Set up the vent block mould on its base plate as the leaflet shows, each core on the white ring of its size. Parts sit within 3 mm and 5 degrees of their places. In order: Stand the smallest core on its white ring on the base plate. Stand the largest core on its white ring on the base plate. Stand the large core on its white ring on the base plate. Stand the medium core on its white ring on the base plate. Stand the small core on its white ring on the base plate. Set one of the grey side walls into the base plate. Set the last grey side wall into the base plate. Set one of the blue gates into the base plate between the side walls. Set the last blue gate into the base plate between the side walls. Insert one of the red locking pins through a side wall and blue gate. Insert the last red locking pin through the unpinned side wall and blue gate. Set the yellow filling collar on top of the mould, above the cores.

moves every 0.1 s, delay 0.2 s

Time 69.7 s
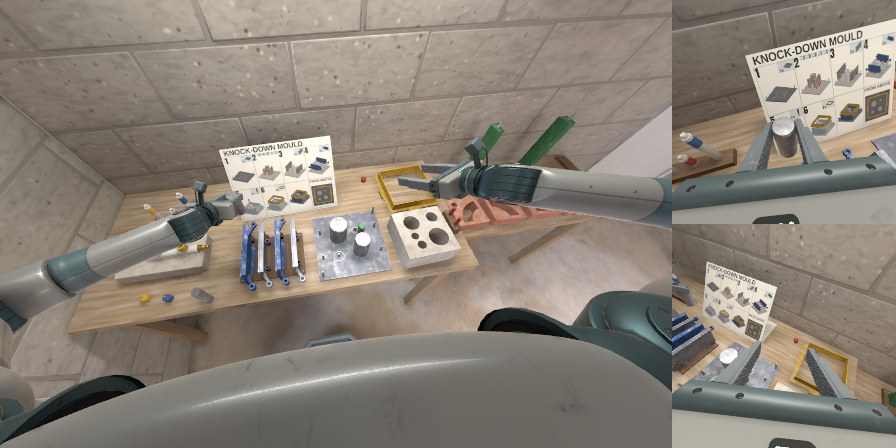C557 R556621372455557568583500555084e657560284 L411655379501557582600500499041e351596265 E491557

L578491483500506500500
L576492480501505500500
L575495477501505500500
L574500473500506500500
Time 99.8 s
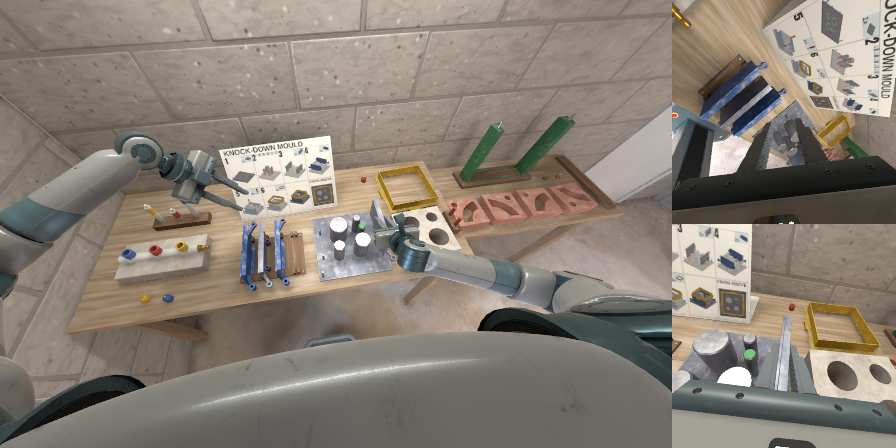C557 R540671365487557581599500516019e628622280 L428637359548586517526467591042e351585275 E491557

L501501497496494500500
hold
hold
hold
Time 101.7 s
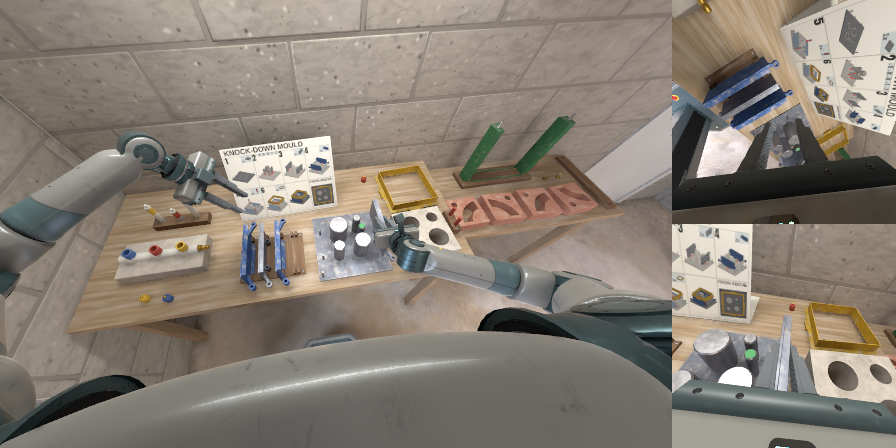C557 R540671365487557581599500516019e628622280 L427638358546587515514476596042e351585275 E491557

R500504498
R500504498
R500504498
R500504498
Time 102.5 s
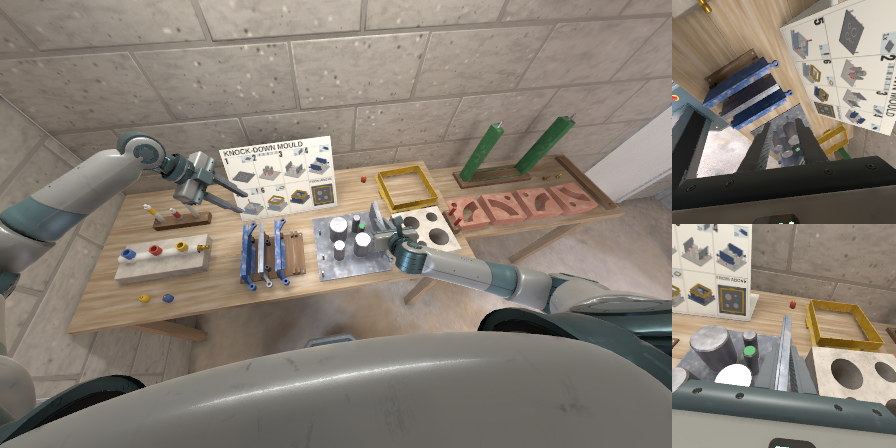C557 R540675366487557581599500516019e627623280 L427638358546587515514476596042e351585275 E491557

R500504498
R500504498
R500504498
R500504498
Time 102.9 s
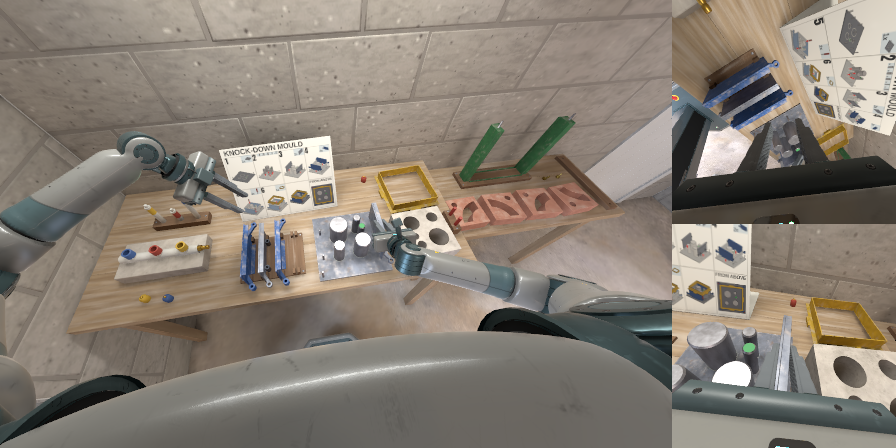C557 R540677365487557581599500516019e627624279 L427638358546587515514476596042e351585275 E491557

R500504498
R500504498
R500504498
R500504498
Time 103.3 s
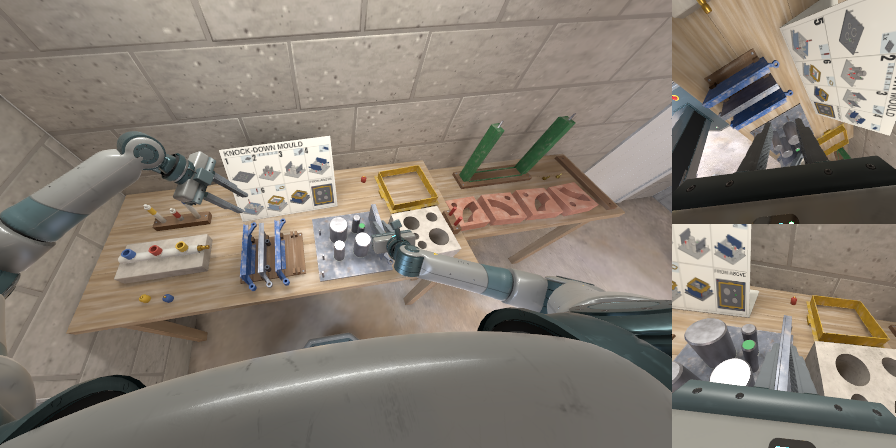C557 R540679365487557581599500516019e626625278 L427638358546587515514476596042e351585275 E491557

R501505498500500501500
R501505498
hold
R500496498
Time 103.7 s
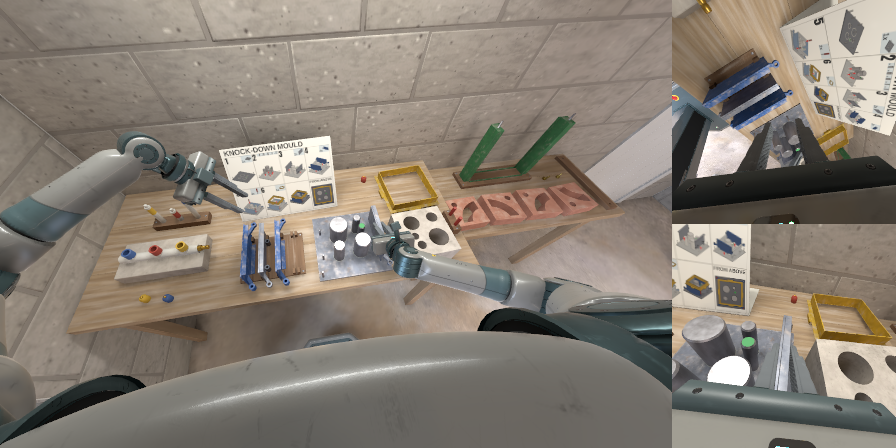C557 R540682365487557581599500516019e625625278 L427638358546587515514476596042e351585275 E491557

hold
hold
hold
hold
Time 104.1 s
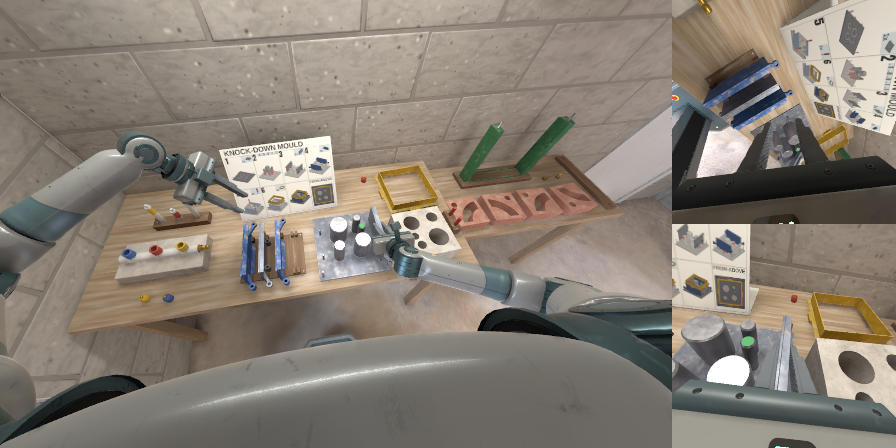C557 R540682366486558581599501516019e626625278 L427638358546587515514476596042e351585276 E491557

hold
R500498499501500500514
hold
hold
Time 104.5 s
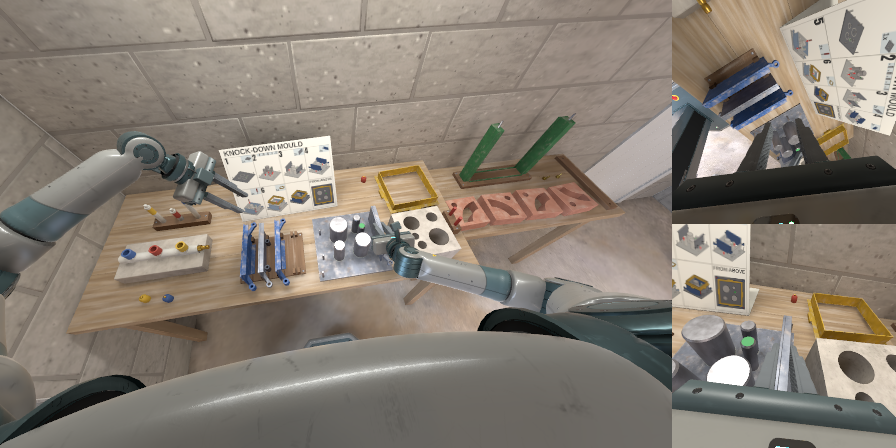C557 R540682365486557581599501516019e626625278 L427638358546587515514476596042e351585275 E491557

hold
R501496499 L501500499498498500500
R501488499 L501501497495494500500
R500473498500499500500 L502502495491489499500
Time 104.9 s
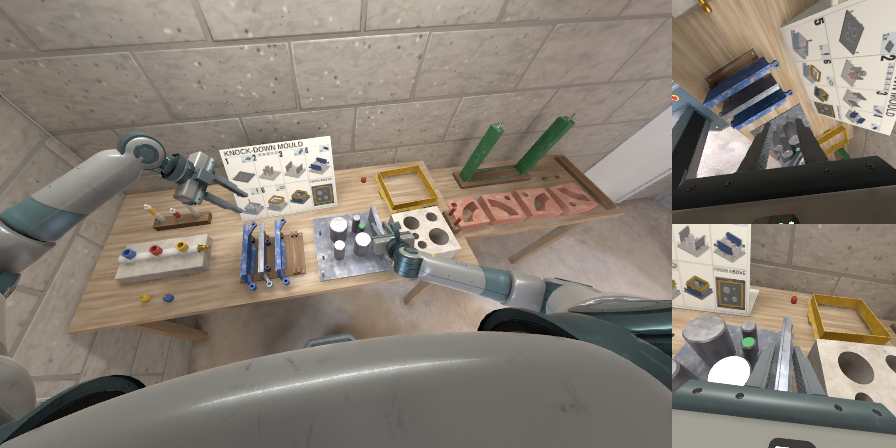C557 R540681366486557581599501516033e626625278 L427638358546587515514476596042e351585276 E491557

R499458498500496500500 L502503493488485499500
R497451496500494500500 L502503493487484499500
R496454493500492500500 L502503494488485500500
R495461491500492500500 L502503495490486500500
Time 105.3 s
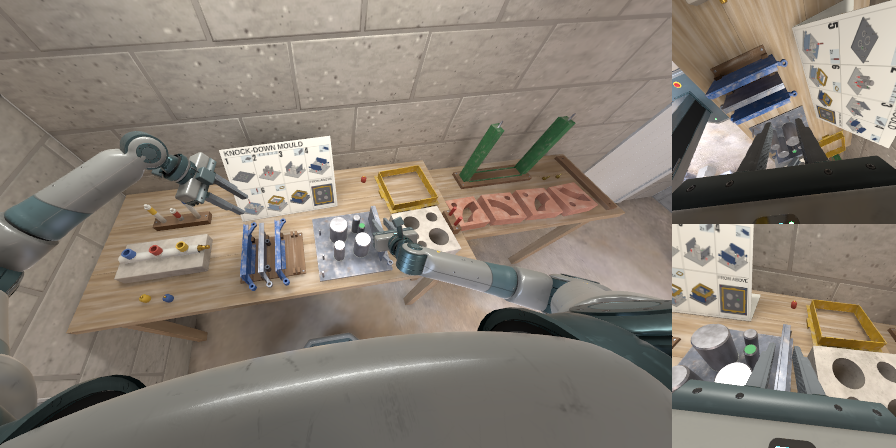C557 R540673365485557581598501518033e628623279 L428639357546588512502486599042e352586277 E491557

R495465490500491500500 L502503495491488500500
R493471487500491500500 L502503495492488500500
R492479483500492500500 L502503495492489501500
R490487479500493500500 L502503495492488501500
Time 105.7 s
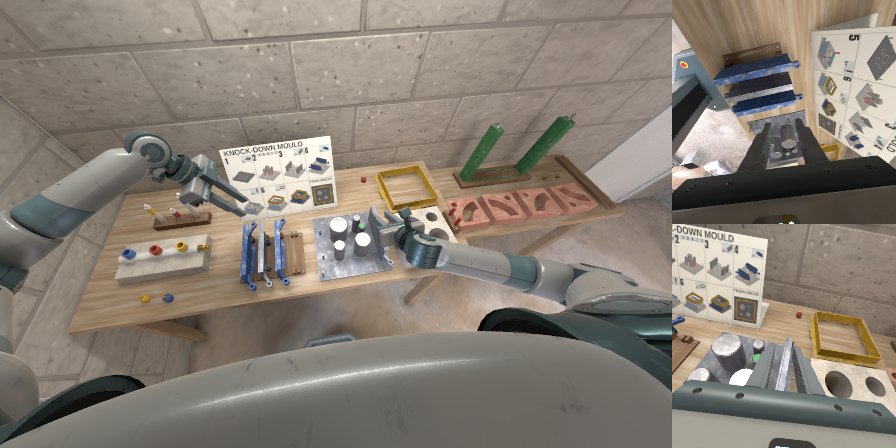C557 R538662363479557579597501526033e633616283 L428640355544589509489496599042e352586278 E491557

R489491477500493500500 L502503495492489501500
R489495478500494500510 L501503495492488501500
R490499480500495500500 L501503495492488501500
R492503482500496500500 L501503495493488501500
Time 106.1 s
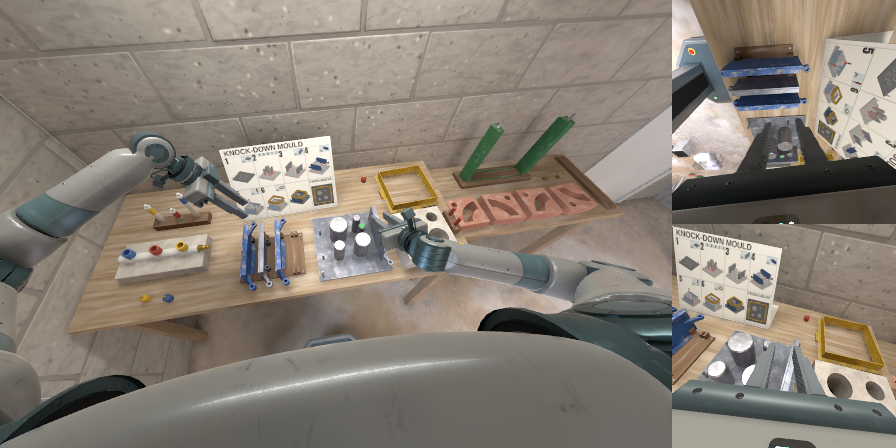C557 R535656357472557577594500534033e636612283 L429641354543590506475505597042e353586279 E491557

R492505483501496500500 L501503495493488502500
R494506486 L502504495493488502500
L502504495493488502500
R498503495500499500500 L502504495493488502500
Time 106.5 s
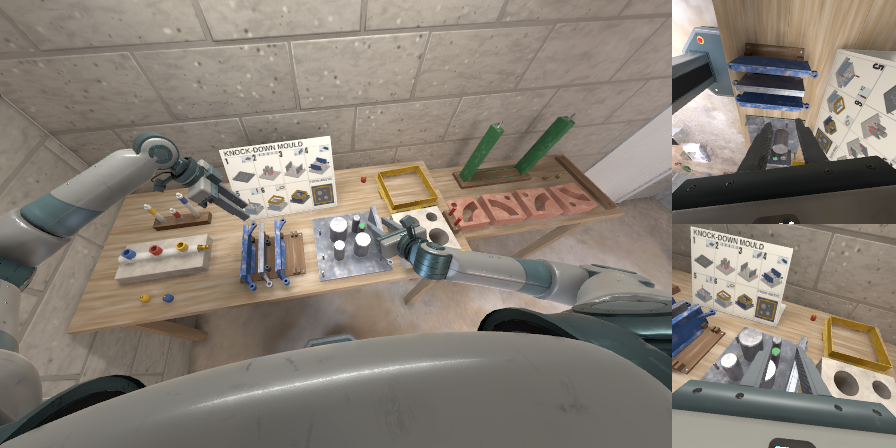C557 R532657352468557576592500539043e636613281 L429643353541591504462512592042e354587280 E491557

L502504496493488502500
L502504496493488502500
L502504495494488503500
L502504495494488503500
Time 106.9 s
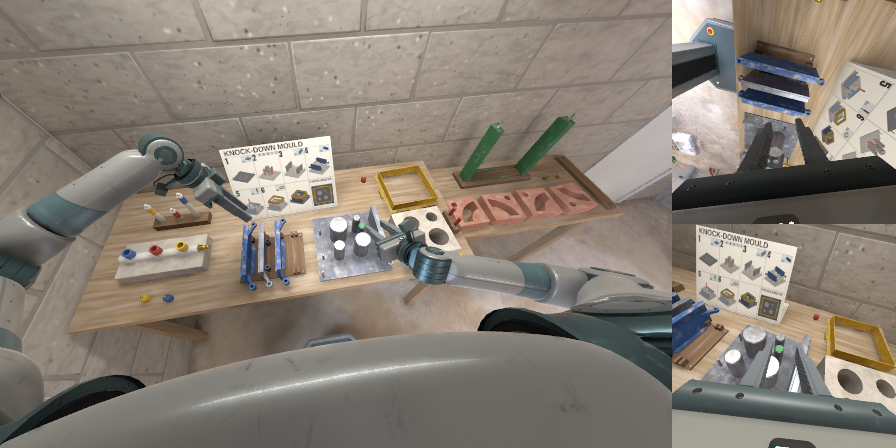C557 R532658350467557576592500540043e636614280 L430644352538592503452518586042e355587281 E491557

L502505494494488503500
L502505495494488503500
L501505495494488503500
L501505495495488503500
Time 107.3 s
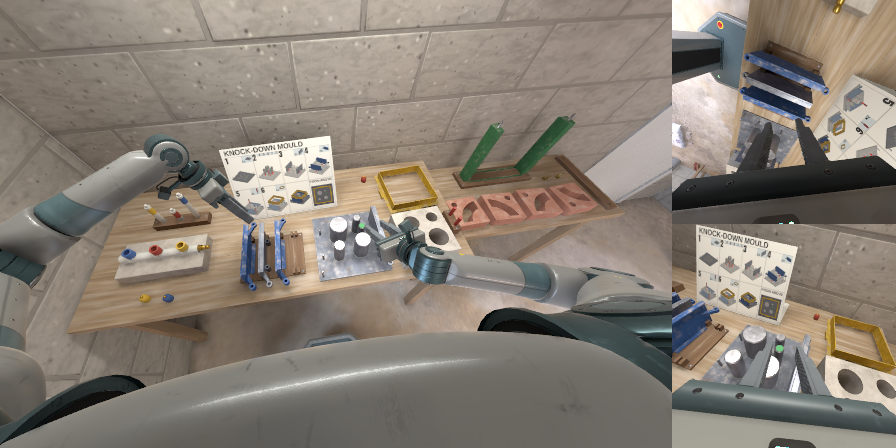C557 R532658350467557575592500540043e636614280 L430646351535594501439522576042e356588282 E491557

L501505495495487503500
L502506494495487504500
L502506494495487504500
L502507494495487504500
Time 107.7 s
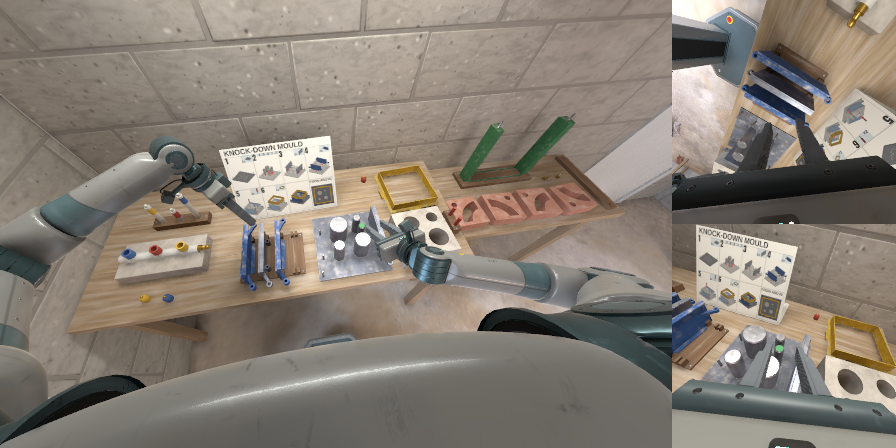C557 R532658350467557575592500540043e636614280 L430648349532595500429524566042e356588282 E491557

L502507494495488504500
L502507494495488504500
L501507495496488504500
L501507495496487504500e504501505
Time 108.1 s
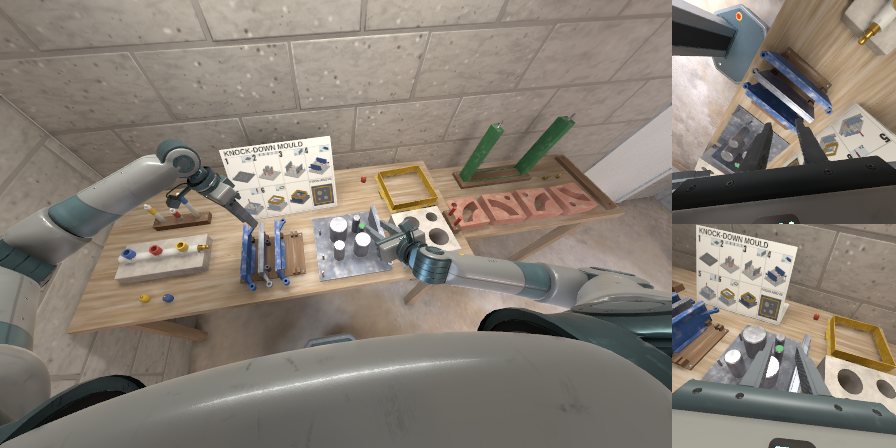C557 R532658350467557575592500540043e636614280 L431650348528596499419524554042e357590283 E491557

L501507494497487504500
L501507494497487505500
L502507494497487505500
L502508494497487505500
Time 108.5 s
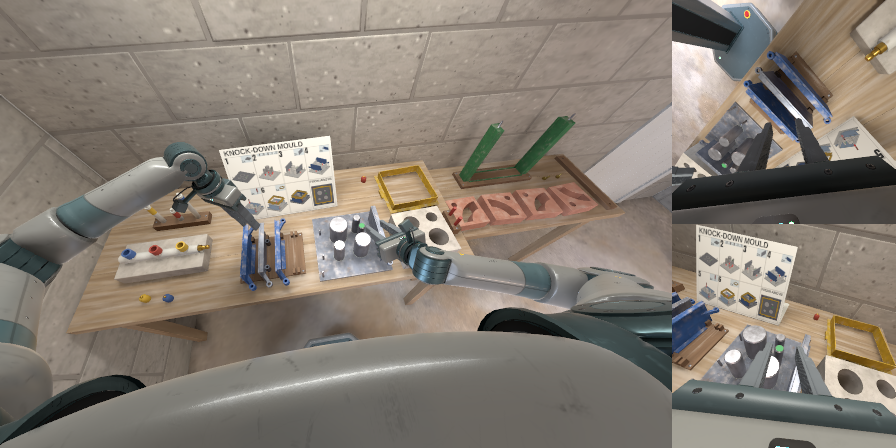C557 R532658350467557575592500540043e636614280 L431653347524597498412522541042e358590284 E491557

L502508494497487505500
L502508494497487505500
L501508494498487505500
L501509494498487506500
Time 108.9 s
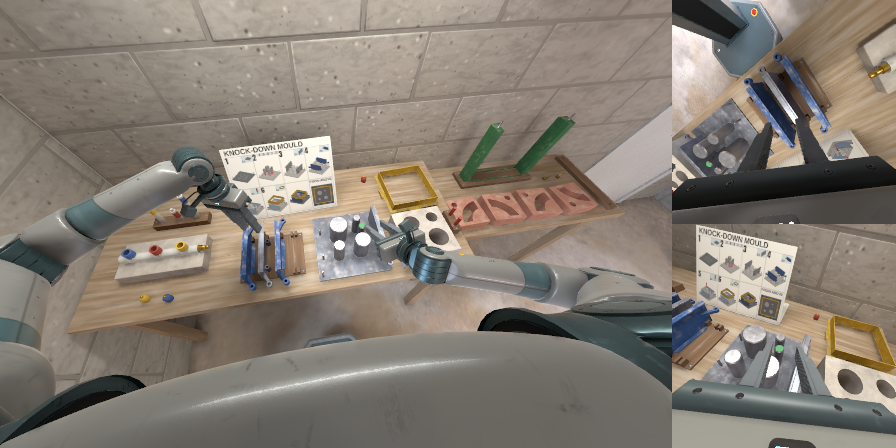C557 R532658350467557575592500540043e636614280 L432655345519598498406518527042e360591285 E491557

L501509494498487506500
L501509494499487506500
L501509494499487506500
L501509493500487506500
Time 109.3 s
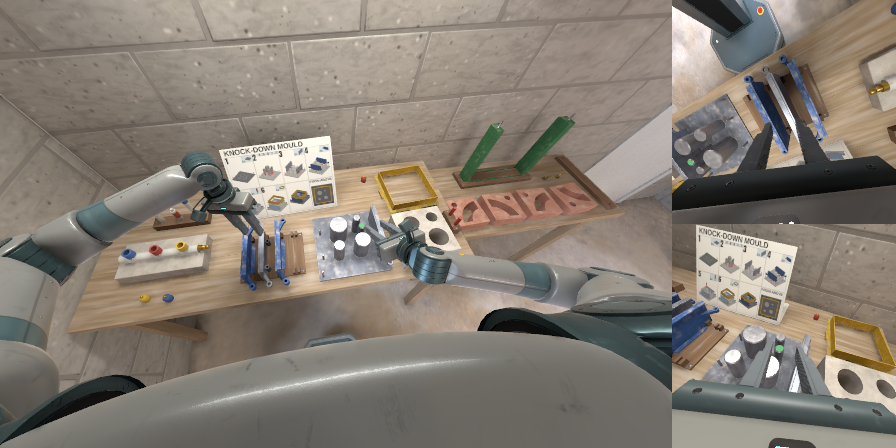C557 R532658350467557575592500540043e636614280 L432658343513599498402513513042e362593286 E491557

L501510493500487506500
L501513493500486506500
L501518492500484507500
L501525493501486506500
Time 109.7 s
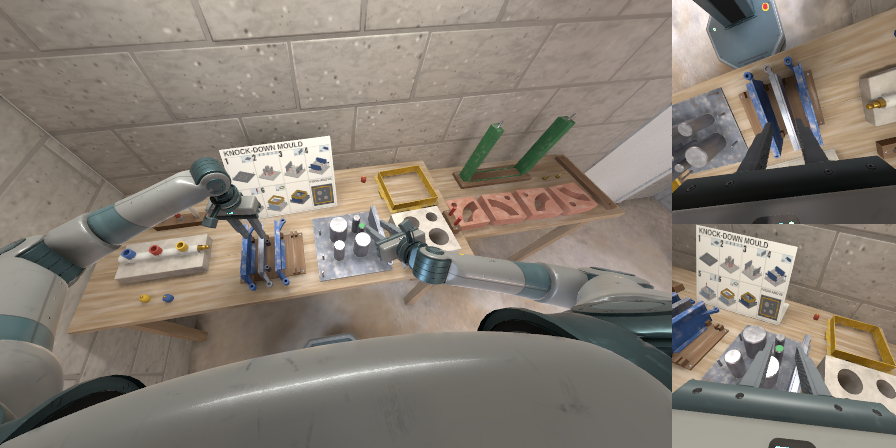C557 R532658350467557575592500540043e636614280 L433662342507600499400507499042e363596287 E491557

L501531495501490505500
L500530497
L500521498
L500511498
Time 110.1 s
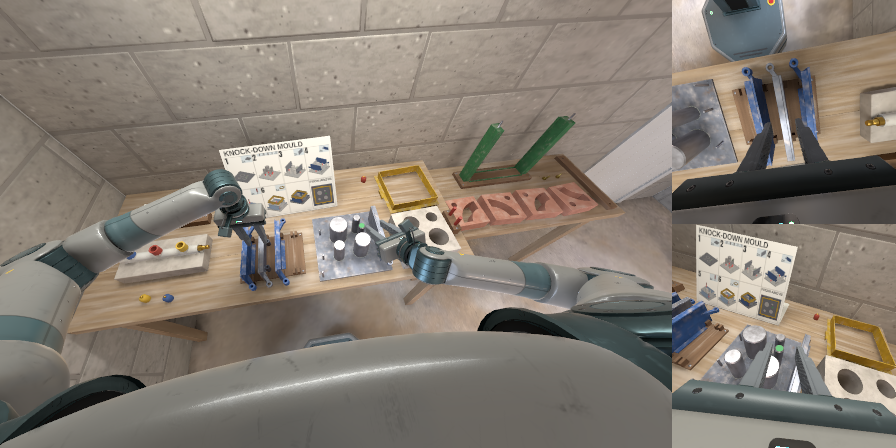C557 R532658350467557575592500540043e636614280 L433668340501600500401501486042e366600287 E491557

hold
L500501499
hold
hold
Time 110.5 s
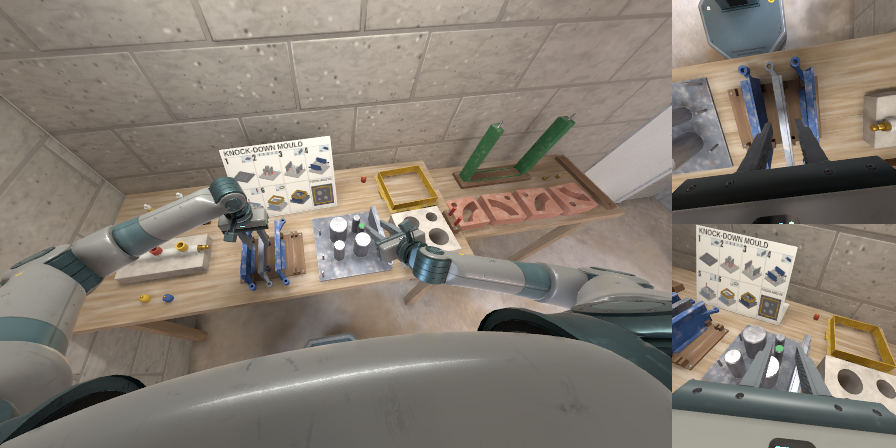C557 R532658350467557575592500540043e636614280 L433674340500600500401500484042e367603286 E491557

hold
L500505500
L500512500
L500520500500499499500
L500524500
L500524499e504507498
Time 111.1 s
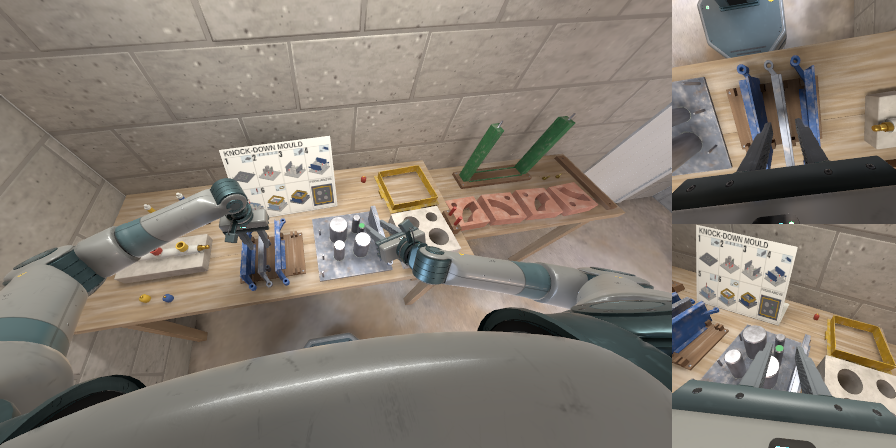C557 R532658350467557575592500540043e636614280 L433676340500600500401500484042e368603286 E491557

L500520499501500500500
L499513499
L499508499
hold
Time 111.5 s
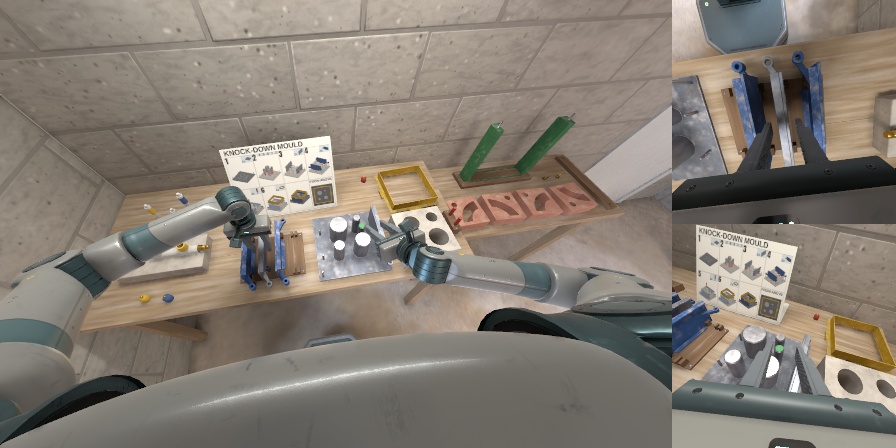C557 R532658350467557575592500540043e636614280 L433683340500600500401500483042e369606285 E491557

hold
hold
L500499499500500500460
L500499499500500500460
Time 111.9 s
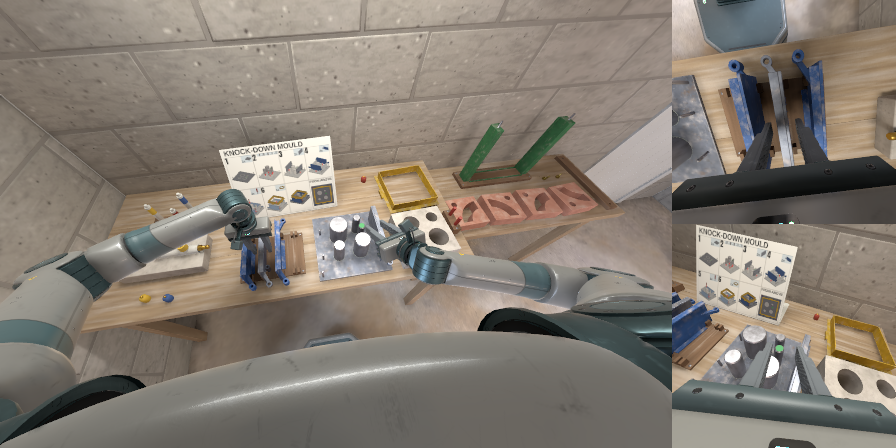C557 R532658350467557575592500540043e636614280 L433685340500600500401500484042e369606284 E491557

L500499499500500500469
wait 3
L500491499
L500481499
L501466500
